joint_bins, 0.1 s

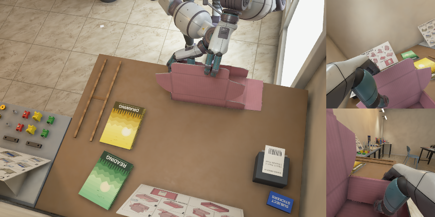R joints 45 -2 -54 78 -29 -115 136, 696 36 834, 50 -14 -85, -1 -99 15, 37, tips 23 28 153, 30 85 154, 6 87 154. L joints 45 21 -14 110 18 -87 28, 768 192 1090, 22 -12 -97, -97 -8 -21, 60, tips 22 -18 153, 30 -98 155, 6 -99 154. Torso joints 543. Base. Camera 1433 285 2087, -39 -20 -90, -28 96 -8

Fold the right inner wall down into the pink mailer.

126 123 133 123 118 127 125 70 128 129 128 128 127 128 128 127 128 128 128 128 128 128 128 128 128 128 128 128 128 128 128 128 128 128 128 128 128 128
